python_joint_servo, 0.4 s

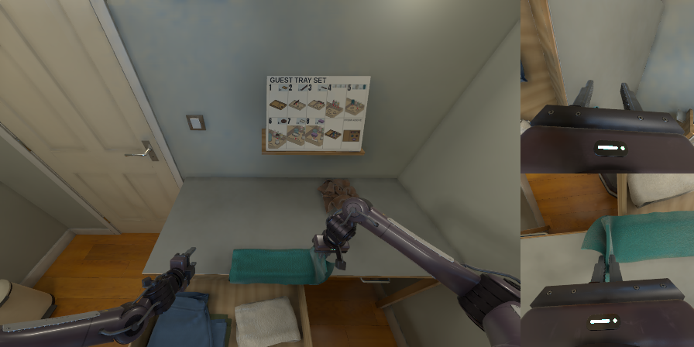R joints 32 48 -49 96 -84 -34 122, 414 -243 924, 0 2 -100, 1 100 2, 7. L joints 25 67 -95 108 36 -32 -21, 415 271 898, 76 -6 -64, 64 0 76, 50. Torso joints 901. Base. Head 0 43. Camera 138 1 1618, 73 0 -68, 0 -100 0
right.servo_j([0.558, 0.836, -0.863, 1.670, -1.458, -0.598, 2.138])
right.gripper.move(0.007)
left.servo_j([0.432, 1.174, -1.661, 1.886, 0.636, -0.564, -0.370])
left.gripper.move(0.050)
torso.move(0.901)
base.move(0.000, 0.000, 0.000)
head.move(0.001, 0.750)

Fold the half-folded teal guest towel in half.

right.servo_j([0.876, 0.796, -1.230, 1.749, -1.454, -0.481, 2.419])
right.gripper.move(0.006)
left.servo_j([0.431, 1.172, -1.661, 1.883, 0.637, -0.563, -0.370])
